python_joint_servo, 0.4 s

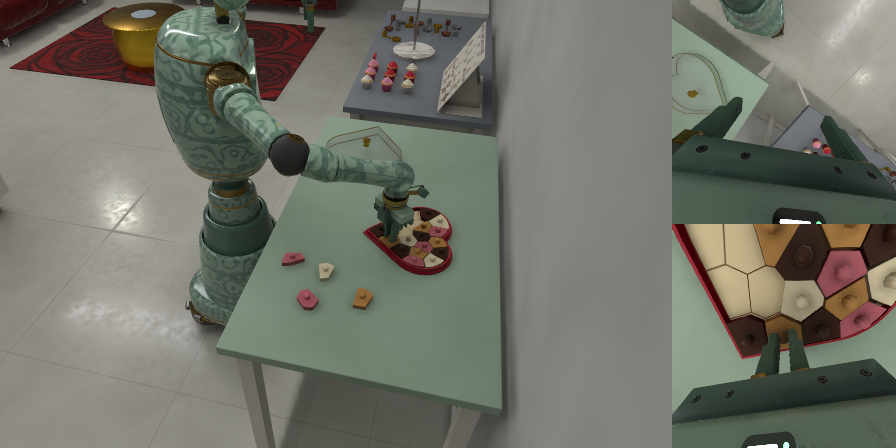R joints 90 68 -107 80 -111 81 -37, 463 -494 904, -1 0 -100, 44 -90 0, 13. L joints 169 60 -137 123 163 -112 86, 334 300 1220, 0 0 -100, 0 100 0, 110. Torso joints 361. Base. Camera 149 -1448 1842, 12 73 -67, 99 -16 1
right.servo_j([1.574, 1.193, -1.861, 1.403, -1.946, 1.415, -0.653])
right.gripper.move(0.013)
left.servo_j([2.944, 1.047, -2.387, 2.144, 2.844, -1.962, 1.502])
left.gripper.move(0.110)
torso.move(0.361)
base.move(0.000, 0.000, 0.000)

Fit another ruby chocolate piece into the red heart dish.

right.servo_j([1.573, 1.193, -1.861, 1.403, -1.946, 1.414, -0.651])
right.gripper.move(0.028)
